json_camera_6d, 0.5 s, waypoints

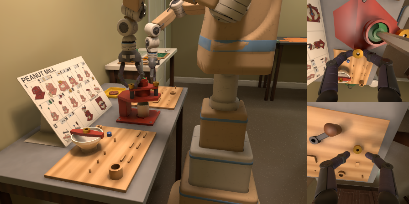R -1 -128 1438, 2 93 37, 15 -37 92, 38, tips 0 -28 146, 0 27 147. L -94 -76 998, 3 93 37, 99 1 -10, 21, tips 0 19 145, 0 -18 146. Base. Camera 478, -2 -93 -37
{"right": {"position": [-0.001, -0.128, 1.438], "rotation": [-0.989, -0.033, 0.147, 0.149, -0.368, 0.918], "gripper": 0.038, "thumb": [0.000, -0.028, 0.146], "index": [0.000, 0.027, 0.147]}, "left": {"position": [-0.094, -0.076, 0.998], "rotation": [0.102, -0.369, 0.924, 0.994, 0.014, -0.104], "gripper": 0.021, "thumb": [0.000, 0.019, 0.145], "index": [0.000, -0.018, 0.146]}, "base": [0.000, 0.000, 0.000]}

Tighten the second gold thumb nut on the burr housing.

{"right": {"position": [-0.001, -0.128, 1.438], "rotation": [-0.989, -0.033, 0.147, 0.149, -0.368, 0.918], "gripper": 0.039, "thumb": [0.000, -0.028, 0.146], "index": [0.000, 0.027, 0.147]}, "left": {"position": [-0.094, -0.076, 0.996], "rotation": [-0.417, -0.326, 0.848, 0.908, -0.173, 0.381], "gripper": 0.030, "thumb": [0.000, 0.023, 0.146], "index": [0.000, -0.022, 0.146]}, "base": [0.000, 0.000, 0.000]}
